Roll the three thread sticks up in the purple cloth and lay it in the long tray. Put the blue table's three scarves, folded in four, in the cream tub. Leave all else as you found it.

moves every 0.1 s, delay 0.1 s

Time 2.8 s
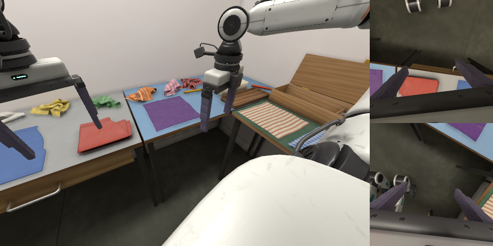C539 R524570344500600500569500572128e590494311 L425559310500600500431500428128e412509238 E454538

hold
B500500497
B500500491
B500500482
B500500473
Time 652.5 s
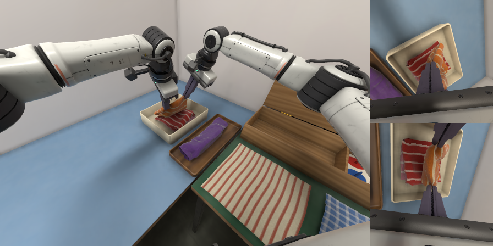C542 R498581387467590529436456563002e575535317 L477581365495592538452464580002e429520285 E485542

R508510492497500497500 L508510492
R506507494498500498500 L506507495499500499500
R503503497498500499500 L504504497
L501501499
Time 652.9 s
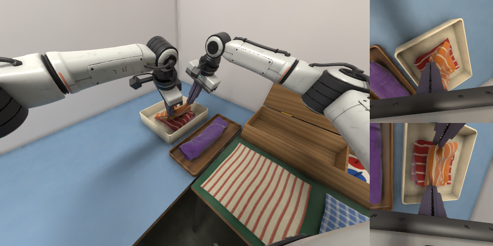C542 R502586382471593525433462564002e577536317 L482586361498594535451468581002e429522285 E485542

hold
R500500500
L500500500
R501503499500500499500 L501502499499500500500
R503505497499500498500 L503505497499500499500
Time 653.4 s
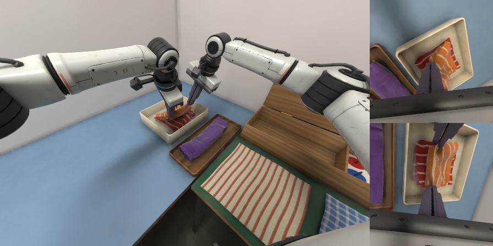C542 R502586382471593524433463564002e577536317 L482586361498594535451468581002e429522285 E485542

R505509496498500498500 L505509495499500499500
R506511494498500498500 L506512493498501499500e499512502
R507512493498500497500 L507514492498501498500e497528504
R507512494498500497500e502499499 L506512494499500498500e496534503
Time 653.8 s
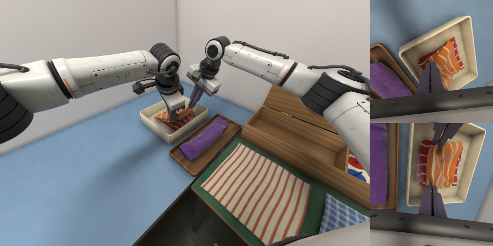C542 R504590380475594522432466565002e578537317 L484590359500594533452471583002e428529286 E485542

R506510496498500497500 L504509496499500499500e499524501
R504506497 L503507496499500499500e500515501
R502503498499500499500 Le499509500
hold
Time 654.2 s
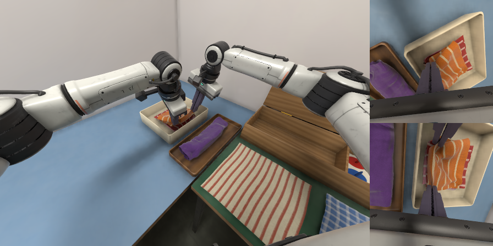C542 R506594378478595520431470566002e578537316 L486594357502595532451473583002e428537286 E485542

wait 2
R500500500
R500500500500500500522 L500500500500500500522
L500500500
hold
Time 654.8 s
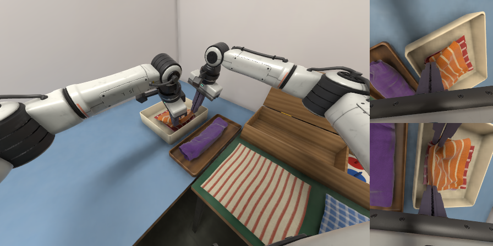C542 R506594378478596519431471566002e578537316 L486594357502595532451473583002e428537286 E485542

hold
hold
hold
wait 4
R500496501 L499496500
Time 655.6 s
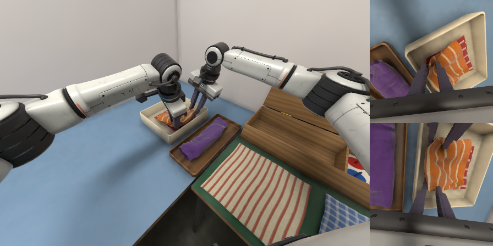C542 R507594378478596519431471566024e578537316 L486594357502595532451473583024e428537286 E485542

R501490502499500499500 L498490499499502500500
R501484503498500499500 L497484498499503500500
R501480504498500498500 L495480498499503501500
R502478505498500498500 L495478499499504501500
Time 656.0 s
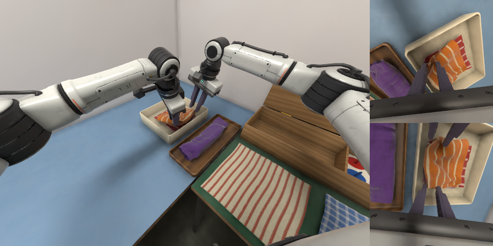C542 R507589379479596517430473566024e575534317 L485589356503595531453474585024e427534286 E485542

R502479504498500498500 L496478499499504500500
R501483503498500498500 L496483499499503500500
R501489503 L497488499
R501494502 L499494499500501500500
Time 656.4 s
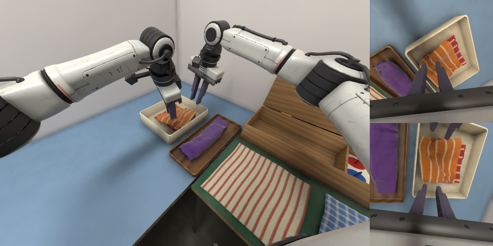C542 R508580381482597514429477567024e570530318 L483581356504596529458475587024e426530286 E485542

hold
hold
hold
hold
R498503500499501499512 L500502502499500499512
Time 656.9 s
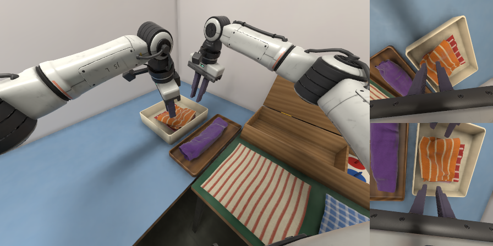C542 R508579381482597514430477567024e570530318 L483580356504596529458475587024e426530286 E485542

R497505500498500499500 L501505503498500498500
R495508500497500499500 L502508505498500496500
R494509500496500498500 L502510506498500495500
R491511499496500497500 L502513507497500494500
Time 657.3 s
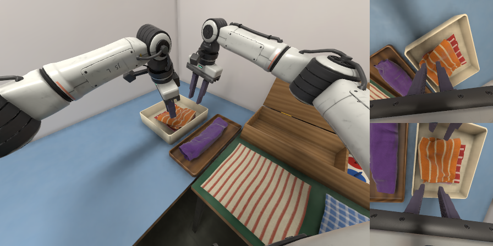C542 R506582381484598511430481568036e564530319 L483582357508596527457479588036e426532286 E485542

R491513500495500497500 L503514508496500493500
R492514500495500498500 L504515508496500493500
R492514499495500498500 L503515508497500493500
R494515499496500498500 L503516507497500494500
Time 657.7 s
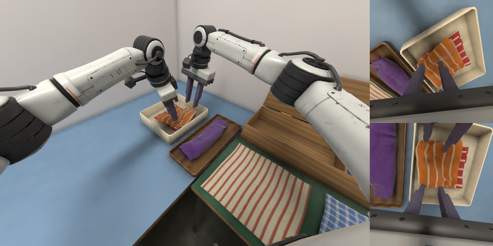C542 R502588381488599503429489569036e554532319 L484588361518596521456489589036e429537287 E485542

R495517499496500498500 L503517506497500494500
R496519500497500499500 L503519505498500496500
R497520500499499499500 L501519504499500498500
R499519500 L501518501500500499500
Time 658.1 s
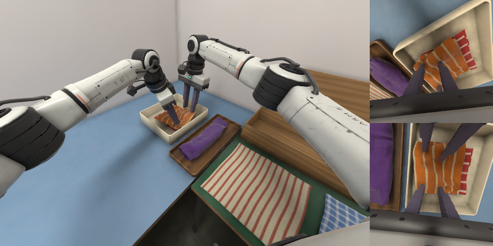C542 R501595381490599498429494570036e547534319 L486595363525595517455496589036e431540287 E485542

R500516500500500500500 L500516500
R500513500 L499512501
R500509500 L500509500
R500505500
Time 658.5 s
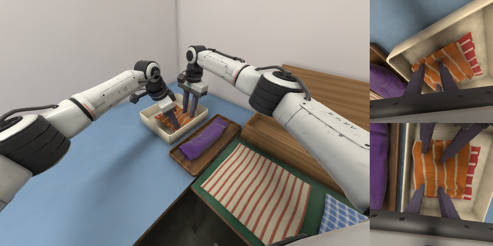C542 R500602381490599497428495569036e547539319 L486603364526595517455496589036e431545287 E485542

L500502500
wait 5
R500502500
R500503500 L501502501
hold
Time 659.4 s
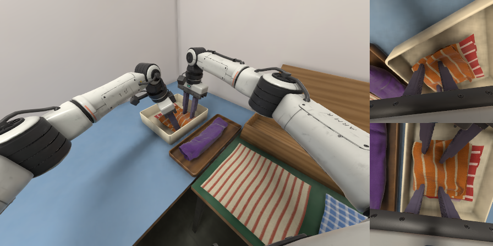C542 R500603381490599497428495569036e547539319 L486604363526595517455496589036e431545287 E485542

hold
R500503501
L500502500
hold
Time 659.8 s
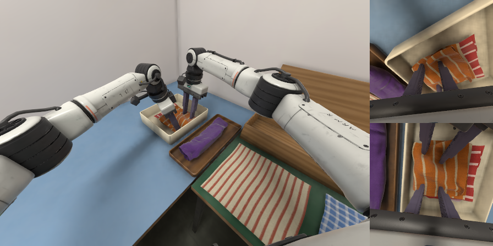C542 R500603381490599497428495569036e546539319 L486604364526595517455496589036e431545287 E485542

hold
R500503500 L500502501
hold
L501502500
hold
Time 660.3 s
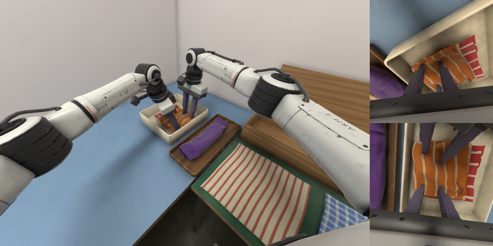C542 R500603381490599497428495569036e546539319 L486604364526595517455496589036e432545287 E485542

hold
R501502501 L500501500
R501497501 L500496500
R501490501 L500489500
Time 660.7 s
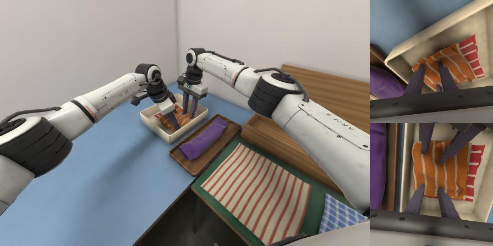C542 R500603381490599497428495569036e546539319 L486604364526595517455496589036e432545287 E485542

R501481501 L499480499
R503473501502500501500 L497473497501500502500
R507468503504500503500 L495469493503501505500
R512468504505501504500 L493467490504502507500
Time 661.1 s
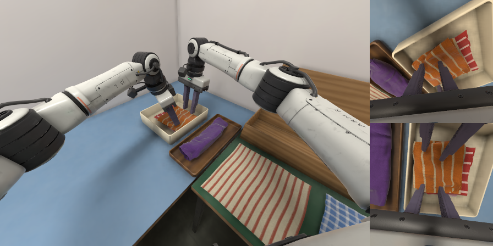C542 R502592381488599500428491569036e551534319 L485592362523595519456492589036e429539287 E485542

R512470504506501504500 L492469488504502508500
R511475504506500504500 L493473488504502508500
R509481503505500504500 L495481491503501506500
R506487502503500503500 L496488495502501504500
